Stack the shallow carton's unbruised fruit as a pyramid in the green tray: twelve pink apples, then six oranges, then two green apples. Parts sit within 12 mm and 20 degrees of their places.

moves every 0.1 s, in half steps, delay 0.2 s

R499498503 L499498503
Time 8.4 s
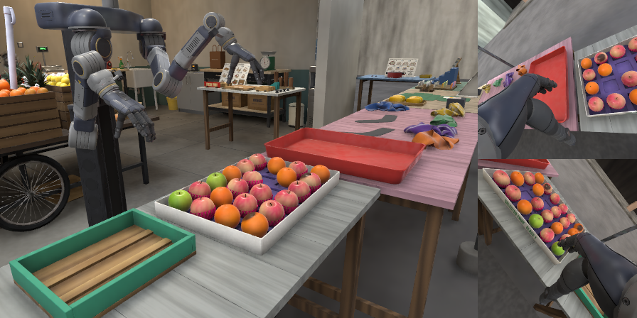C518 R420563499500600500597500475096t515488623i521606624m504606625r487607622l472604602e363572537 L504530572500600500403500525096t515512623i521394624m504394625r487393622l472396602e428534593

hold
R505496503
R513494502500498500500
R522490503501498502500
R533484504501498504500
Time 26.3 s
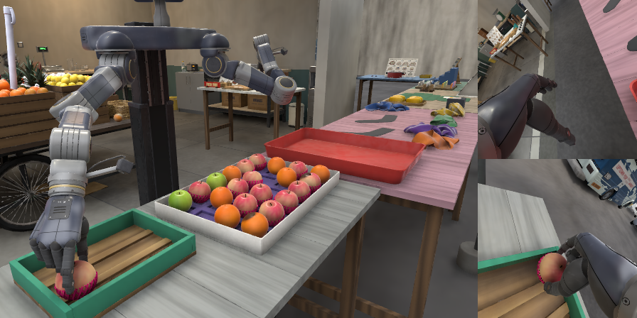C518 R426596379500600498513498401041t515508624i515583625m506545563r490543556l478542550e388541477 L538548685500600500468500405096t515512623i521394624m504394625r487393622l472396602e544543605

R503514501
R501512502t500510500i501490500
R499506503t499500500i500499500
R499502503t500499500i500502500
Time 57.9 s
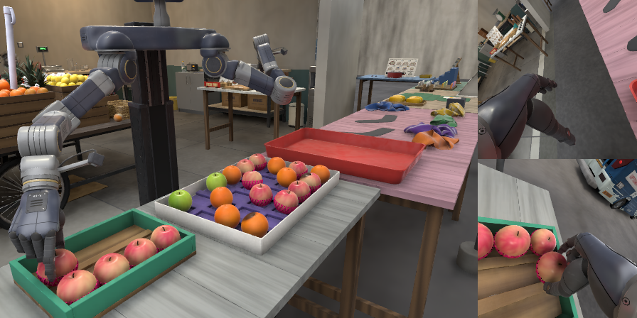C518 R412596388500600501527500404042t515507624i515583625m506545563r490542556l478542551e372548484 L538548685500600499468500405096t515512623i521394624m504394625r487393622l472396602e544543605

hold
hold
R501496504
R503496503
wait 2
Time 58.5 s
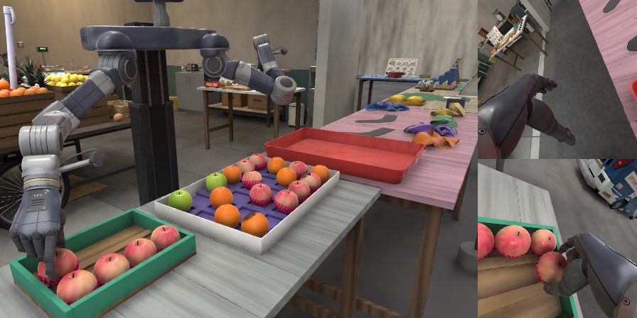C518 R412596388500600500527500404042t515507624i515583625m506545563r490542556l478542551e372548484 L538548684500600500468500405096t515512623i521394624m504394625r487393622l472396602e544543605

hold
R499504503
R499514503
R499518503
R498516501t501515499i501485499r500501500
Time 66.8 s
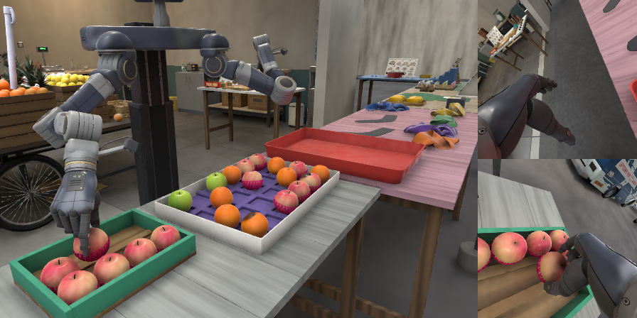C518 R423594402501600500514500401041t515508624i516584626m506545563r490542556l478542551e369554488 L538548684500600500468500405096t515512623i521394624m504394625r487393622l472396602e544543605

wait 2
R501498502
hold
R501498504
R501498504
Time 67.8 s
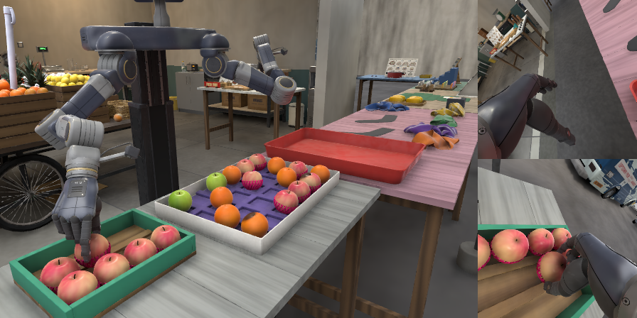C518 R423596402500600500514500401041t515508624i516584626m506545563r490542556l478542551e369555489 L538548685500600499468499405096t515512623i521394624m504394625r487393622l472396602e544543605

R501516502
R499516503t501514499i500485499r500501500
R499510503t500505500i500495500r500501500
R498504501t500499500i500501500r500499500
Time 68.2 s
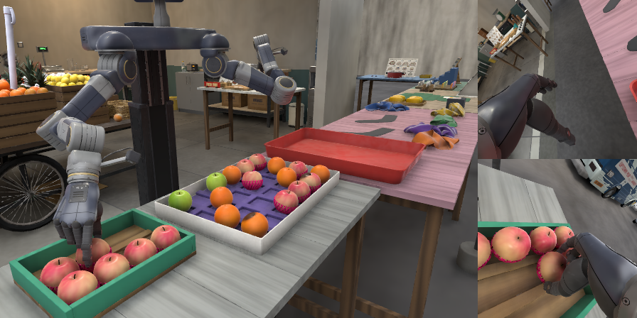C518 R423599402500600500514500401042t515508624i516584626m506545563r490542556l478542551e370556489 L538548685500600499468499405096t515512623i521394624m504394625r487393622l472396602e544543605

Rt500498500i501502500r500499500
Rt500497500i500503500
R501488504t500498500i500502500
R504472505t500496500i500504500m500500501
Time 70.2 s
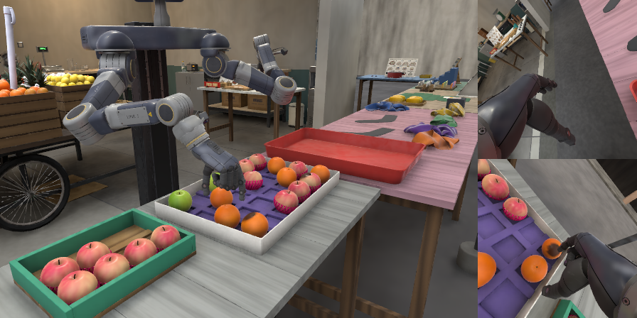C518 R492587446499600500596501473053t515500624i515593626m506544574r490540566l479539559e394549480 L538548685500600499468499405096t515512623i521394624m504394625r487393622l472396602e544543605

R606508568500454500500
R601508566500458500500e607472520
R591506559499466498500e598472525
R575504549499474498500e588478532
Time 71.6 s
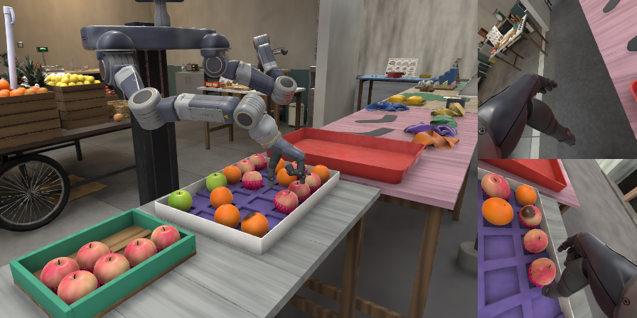C518 R532590471500600500597500526054t515500624i515593626m506544574r490540566l479539559e436541488 L538548685500600499468499405096t515512623i521394624m504394625r487393622l472396602e544543605

R500514500500510506500t500503500i500498500m500499500r499500500l501500500
R501524502499516511500t500509500i500492500m500500498r500500498l500500499
R501534502499516511500t500500499i500501500m500500501r500500501l500500501
R498542501500512506500t500496499i500503499
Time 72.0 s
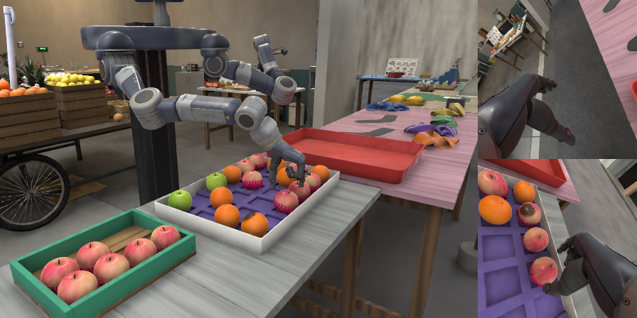C518 R533593471496600500598503521046t515505625i515589626m506543574r490540566l479539559e436541489 L538548685500600499468499405096t515512623i521394624m504394625r487393622l472396602e544543605

R496540501t500494500r500500501
R496528499500502500500
R496516501t500511500i500493500
Ri500487500
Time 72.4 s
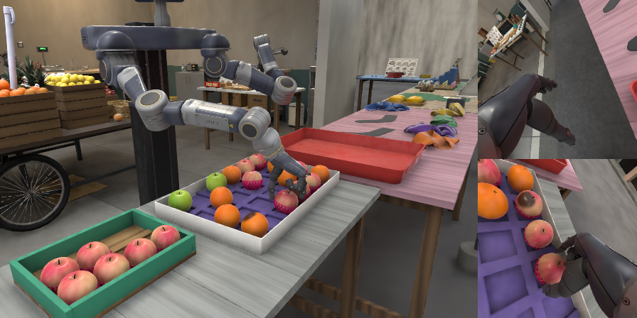C518 R533600471492600501599508514049t515503624i515591625m506543574r490540566l478539560e439542491 L538548685500600499468499405096t515512623i521394624m504394625r487393622l472396602e544543605

Rt500511500i500487500
Rt500502500i500497500
Rt500509500i500491500m500500498r500500498l501500498
Rt500517499i501484499m500500497r500500497l501500497
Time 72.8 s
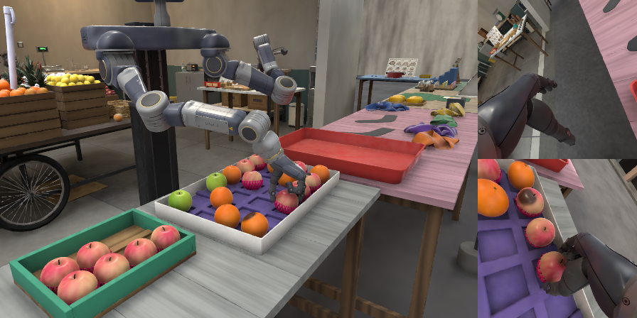C518 R533602471492600501599508514042t515508624i515585625m506543574r490540566l478539560e439543492 L538548685500600499468499405096t515512623i521394624m504394625r487393622l472396602e544543605

R496492499t501520498i502481498m500500497r500500497
R496480499t501521498i502480498m500500497r500500497l501500497
R491458497500504500500m500500497r500500497
R478436490500508500500m500500497r500500497l501500498
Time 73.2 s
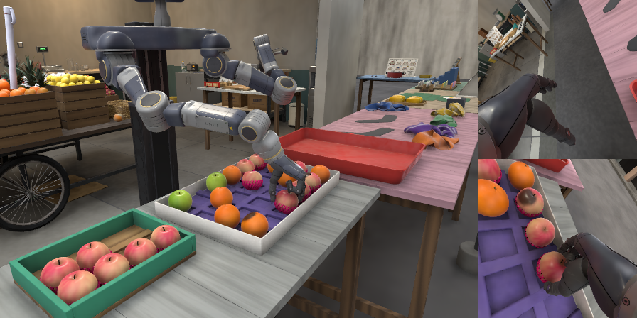C518 R532602471492600501599508514041t515509624i515585625m506544571r490540563l479539557e439543492 L538548685500600499468499405096t515512623i521394624m504394625r487393622l472396602e544543605

R457424478497516499500m500500497r500500497l500500498e447480459
R432422465497526499500
R409432454497536497500m500500497r500501497l500500498
R399448447497542497500
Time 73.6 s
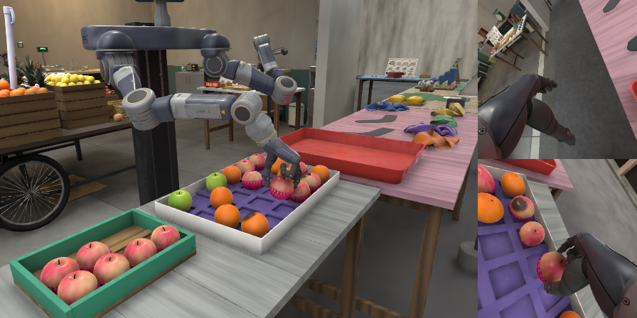C518 R528590468492600500599508507041t515509624i515585625m506544568r490540560l479539555e432540486 L538548685500600499468499405096t515512623i521394624m504394625r487393622l472396602e544543605

R394464444497544497500t502520498m500500497l500501498e400506476
R391476443497548497500m500501498r499501498e400506484
R389486444497550497500e406512495
R389490444497552497500e413512503
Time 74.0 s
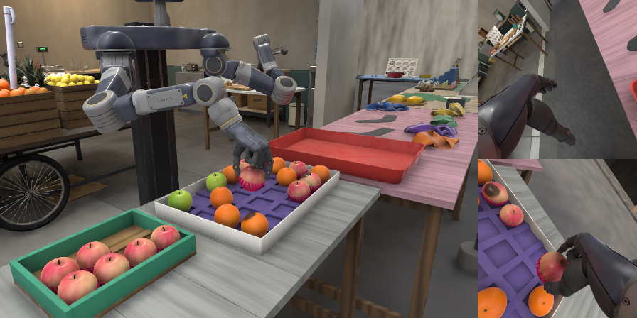C518 R505578455496600499596504472041t515509624i515585625m506544564r490541557l479540552e409541478 L538548685500600499468499405096t515512623i521394624m504394625r487393622l472396602e544543605

R388494442497554497500m500501499r500502499l500501499e419512510
R388496442495554497500e427514513
R391500443495552497500e434516517
R391502443495552497500e439514520
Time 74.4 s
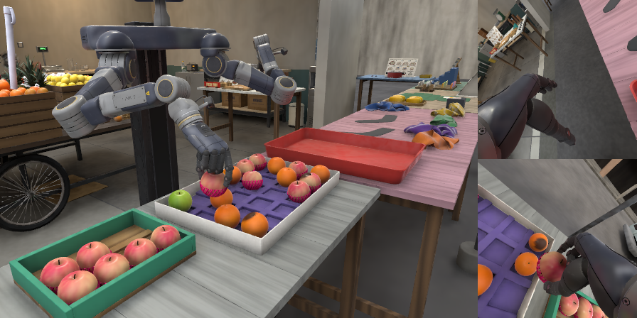C518 R483576444498600498581500441041t515509624i515585625m506545563r490542556l478540551e389544478 L538548685500600499468499405096t515512623i521394624m504394625r487393622l472396602e544543605

R390508441495552497500e447516524
R391514443497548497500e452518526
R394524444497544497500e456520527
R399538447495542497500e463526529
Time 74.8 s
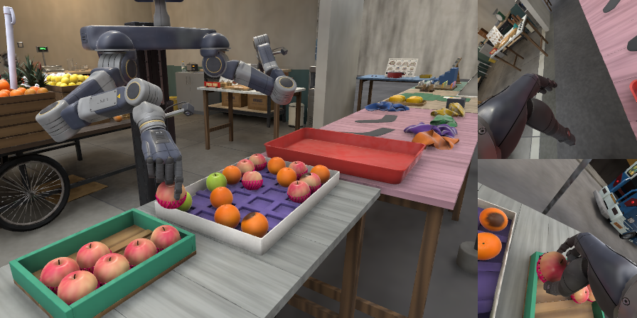C518 R457578429499600494547495412041t515509624i515585625m506545563r490543556l478541551e375547483 L538548685500600499468499405096t515512623i521394624m504394625r487393622l472396602e544543605

R414552456495536497500e476530529
R439562469497528499500e489530525
R465558482498518501500
R484542495
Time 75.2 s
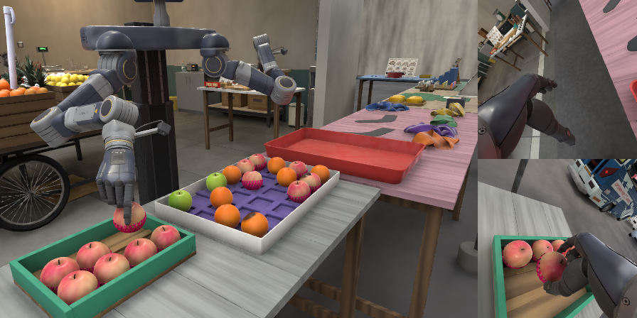C518 R437588418500600492519492402041t515509624i515585625m506545563r490543556l478541551e366553489 L538547685500600499468500405096t515512623i521394624m504394625r487393622l472396602e544543605

R494522500
hold
hold
hold
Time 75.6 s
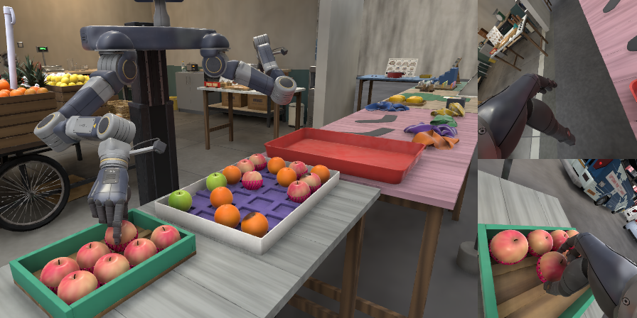C518 R433596416499600491514492401041t515509624i515585625m506545563r490543556l478541551e366558493 L538548685500600499468499405096t515512623i521394624m504394625r487393622l472396602e544543605

R501506502
R501514502
R501518502
R499516503t501515499i501485499
R499510503t500505500i500495500
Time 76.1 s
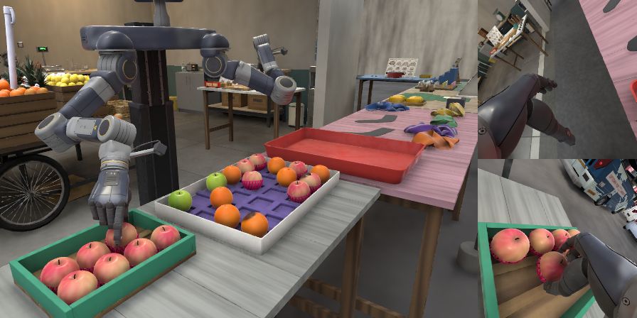C518 R433597416499600491514492401041t515509624i515585625m506545563r490543556l478541551e366559493 L538548685500600499468499405096t515512623i521394624m504394625r487393622l472396602e544543605

Rt500499500i500501500
R498500501t500498500i500502500
Rt500497500i500503500
R501488504
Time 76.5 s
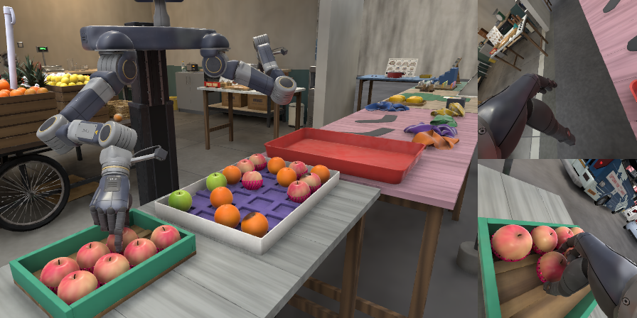C518 R434600416499600491514491401043t515507624i515586625m506545563r490543556l478541551e367560494 L538548685500600499468499405096t515512623i521394624m504394625r487393622l472396602e544543605

R506472511t500496500i500504500m500500501
R518452528500494500500t500495500i500506500m500499505r500499502l501498502e494482489
R533442548500488500500m500499506r500498506l500498505e494480487
R553450571503478501500t500497500m500500506r500498504e501488491
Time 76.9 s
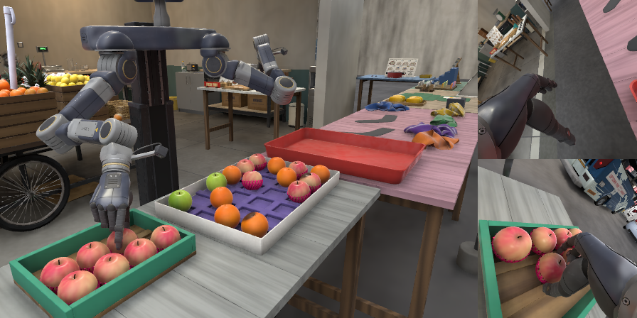C518 R434598417499600491514491401048t515504625i515589625m506545563r490543556l478541551e367559493 L538548685500600499468499405096t515512623i521394624m504394625r487393622l472396602e544543605

R570466591503468501500m500500506r500498506l500500503e508496493
R579482600503462501500m500499505r500499505l500501503e513500494
R580494602503458501500m500499504l501501503e516502493
R582500602504454501500l501500502e522502491
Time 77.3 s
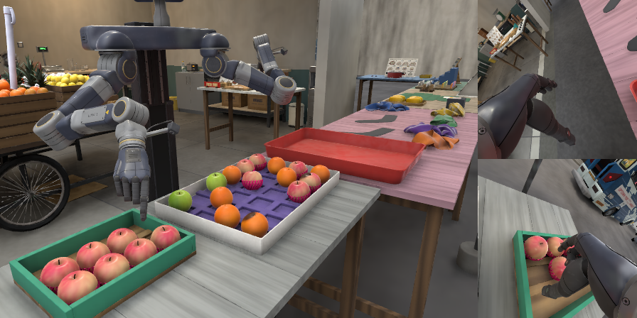C518 R445587432500600492530492405054t515500625i515594625m506545570r490541561l478539555e366556492 L538548685500600499468500405096t515512623i521394624m504394625r487393622l472396602e544543605

R582504602505452503500r500500501l500500501e525502488
R580504602503450501500r500500501l500499501e533498485
R580504602504448501500e539496483
R582504602504448501500e550494479
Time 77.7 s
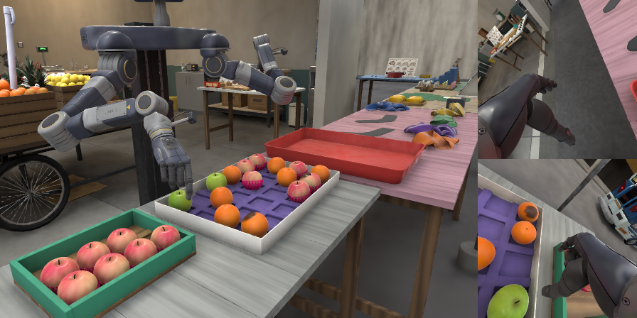C518 R463587454501600494560495420054t515500625i515594625m506544574r490540565l479540558e371557490 L538548685500600499468499405096t515512623i521394624m504394625r487393622l472396602e544543605

R582504602503450501500e558492477
R580504602503452501500e567490478
R580502602504454501500e574492482
R582502602504458501500e582492488
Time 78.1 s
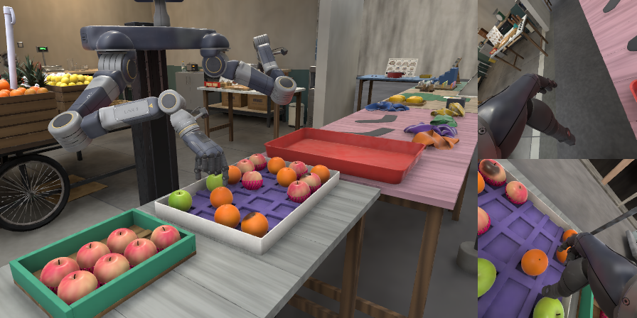C518 R481588477501600496586497449054t515500625i515594625m506544574r490540566l478539559e381556485 L538548685500600499468499405096t515512623i521394624m504394625r487393622l472396602e544543605

R578502599503462501500e588490492
R569504589502468499500e582492499
R558502576502476499500e571494504
R540500552502488499500e552496506
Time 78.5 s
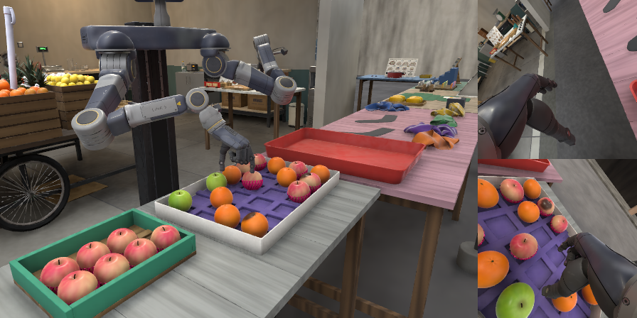C518 R499589499500600499598500479054t515500625i515594625m506544574r490540566l478539559e400553482 L538548685500600499468499405096t515512623i521394624m504394625r487393622l472396602e544543605

R523500531
R509500514
hold
hold
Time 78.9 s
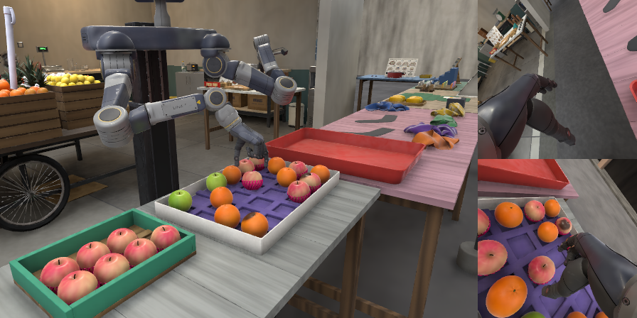C518 R509590512499600500600501491054t515500625i515594625m506544574r490540566l478539559e412552483 L538548685500600499468499405096t515512623i521394624m504394625r487393622l472396602e544543605

hold
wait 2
R496498499
R493498498
hold
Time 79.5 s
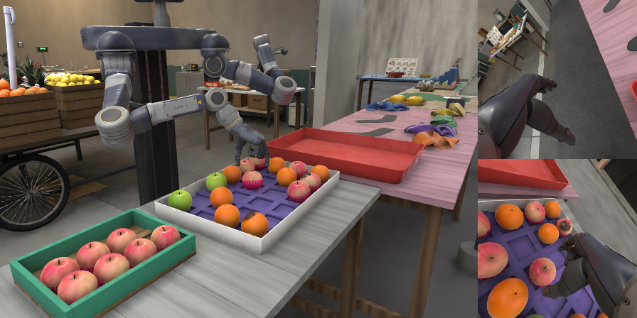C518 R510590512500600500600500490054t515500625i515594625m506544574r490540566l478539559e412552483 L538548685500600499468499405096t515512623i521394624m504394625r487393622l472396602e544543605

hold
hold
R499504503496498501500t500502500i500497500
R499510504492498502500t500508501i500491501m500500498r500500498l501500499
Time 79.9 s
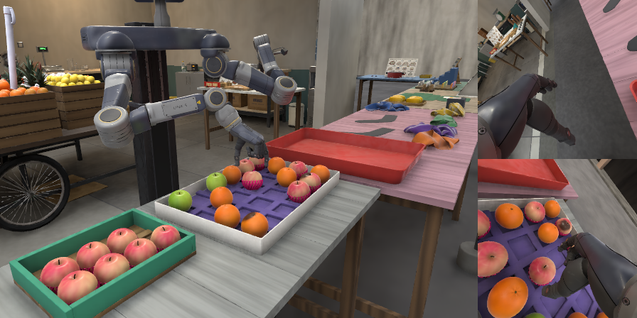C518 R509590512500600500600500490054t515500625i515594625m506544574r490540566l478539559e411553483 L538548685500600499468499405096t515512623i521394624m504394625r487393622l472396602e544543605

R501520508485500507500t500503500i500496500m500499500r499500500l501500500
R501528508478502509500t500500499i500501500m500500501r500500501l500500501
R502538506480500509500t500497499m500500501r500500501l500500501
R499544503487500506500
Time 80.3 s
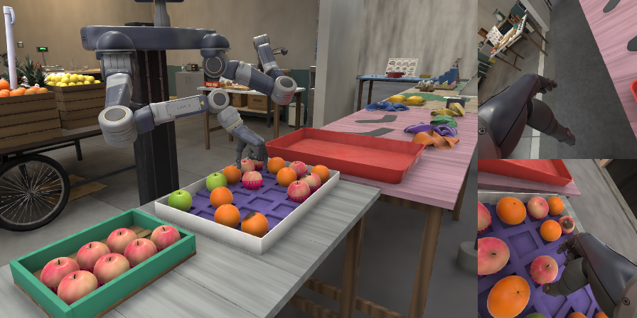C518 R509593513496600492600503491046t515505625i515588626m506543573r490540565l479539559e414552484 L538548685500600499468499405096t515512623i521394624m504394625r487393622l472396602e544543605

R496536499494500502500
R496524499t500506500i500497500e497504503
R497510499t500513500i500489500
R497502499t500513500
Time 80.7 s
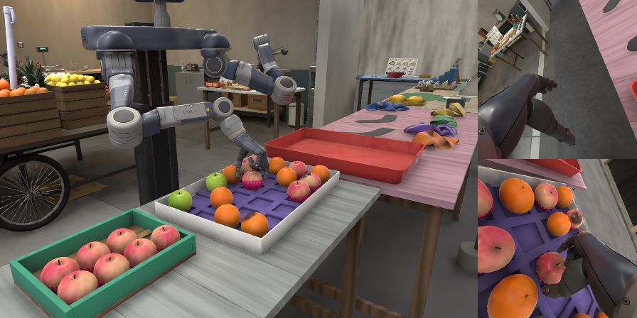C518 R509601513492598484599506490050t515502624i515591626m506543574r490540566l479539559e418554486 L538548685500600499468499405096t515512623i521394624m504394625r487393622l472396602e544543605

Rt499500500i500495500
Rt500506500i500495500m500500499r500500499
Rt501514500i501488500m500500497r500500497l500500498
R498496501t501521498i501482499l501500497
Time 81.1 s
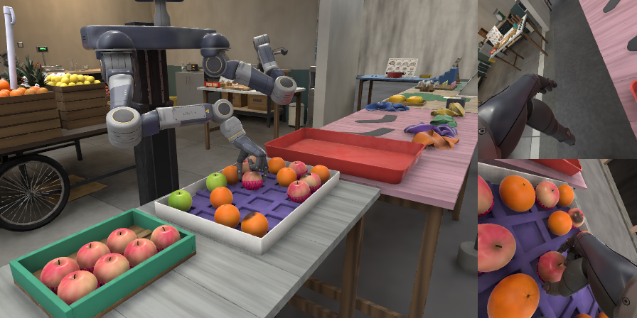C518 R509602512493598484599506490043t515507624i515586626m506543574r490540566l479539559e417553486 L538548685500600499468499405096t515512623i521394624m504394625r487393622l472396602e544543605

R497486499m500500497r500500497
R495470497t501520498i502481499m500500497r500500497l501501497
R487446487500504500500t501519498i502481498m500500497r500500497
R475424475501510497500m500500497r500500497l500500498
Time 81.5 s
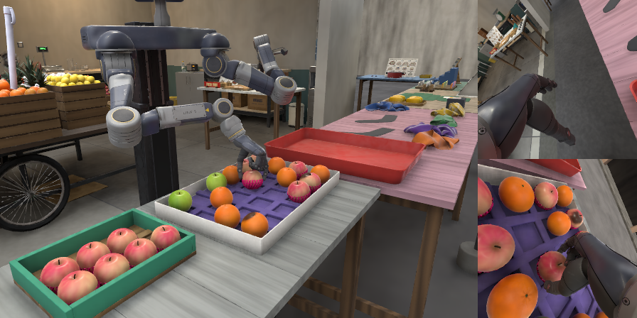C518 R509601512493598484599506490040t515510624i515586626m506544571r490540563l479539557e417553486 L538548685500600499468499405096t515512623i521394624m504394625r487393622l472396602e544543605

R455418447501520497500m500500497r500500497l500500498e464470474
R438426426503528497500e443474472
R427442410503534495500m500500497r500501497l500501498e426486480
R420460404503538495500e417496489
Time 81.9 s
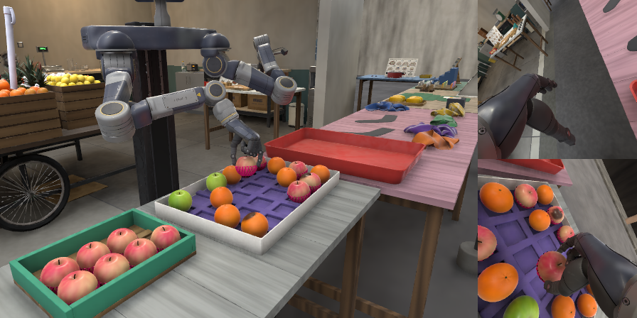C518 R503585504492599485598504480040t515510625i515586625m506544567r490540559l479540554e413548482 L538548685500600499468499405096t515512623i521394624m504394625r487393622l472396602e544543605

R419474400504542494500e415502498
R419482400504544494500m500501498r500501499l500501499e420506505
R417490399503544495500e423508510
R417494399503544495500e429510515
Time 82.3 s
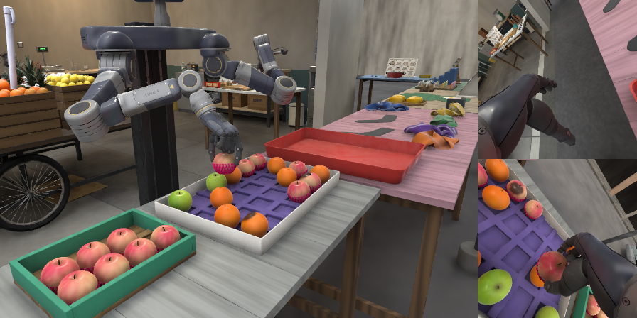C518 R486577483494599490588501452040t515510625i515586625m506544564r490541557l479541552e395547479 L538548685500600499468499405096t515512623i521394624m504394625r487393622l472396602e544543605

R417498399504544494500r499501499e437510519
R417502399504544494500e445508520
R417508401503544495500e450508521
R418516403503542495500e461510521
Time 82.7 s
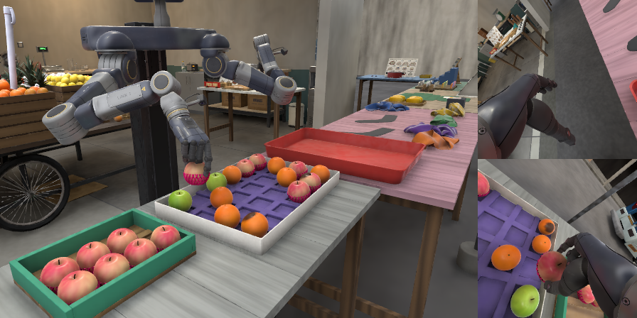C518 R468577460496600496567500425040t515510625i515586625m506545563r490542556l478541551e379549482 L538548685500600499468499405096t515512623i521394624m504394625r487393622l472396602e544543605

R420530404503538495500e467514521
R426544408501534497500e475518521
R442558431501528497500e486524521
R460562454501520497500e494526521
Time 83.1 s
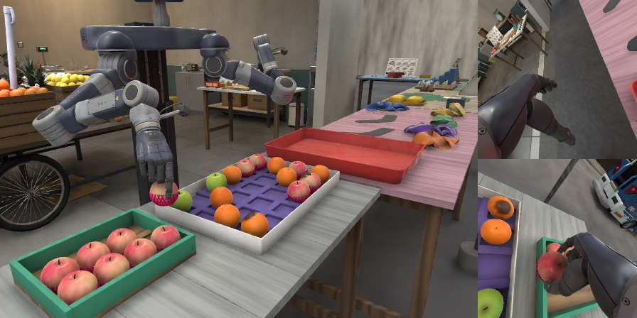C518 R451582439499600499541500409040t515510625i515586625m506545563r490542556l478541551e369552487 L538548685500600499468499405096t515512623i521394624m504394625r487393622l472396602e544543605

R481552479499510498500e499522517
R492534494e501514510
R498516501498502501500
hold
